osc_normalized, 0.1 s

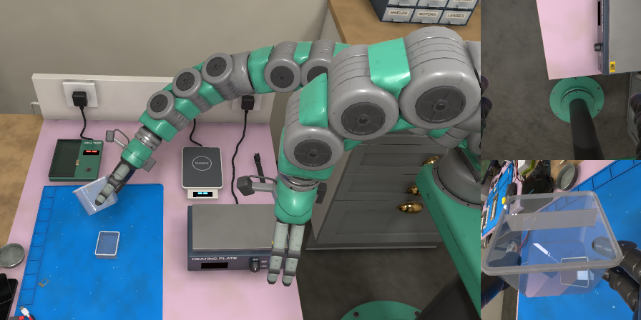R 948 -210 109, 62 56 -55, 0 -70 -71, 65, tips 0 -46 145, 12 37 147, -12 35 146. L 628 58 336, 0 0 -100, -21 -98 0, 126, tips 0 75 145, 12 -74 147, -12 -74 147. Camera 805 449 957, -16 -66 -74, -99 12 10

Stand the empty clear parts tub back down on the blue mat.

[0.008, -0.038, -0.034, -0.123, -0.099, 0.025, 0.20, 0.000, 0.000, 0.000, 0.000, 0.000, 0.000, 0.000, 0.000, 0.000, 0.000, 0.000, 0.000, 0.000, 0.000, 0.000, -1.00, 0.000, 0.000, 0.000, 0.000, 0.000, 0.000, 0.000, 0.000, 0.000]
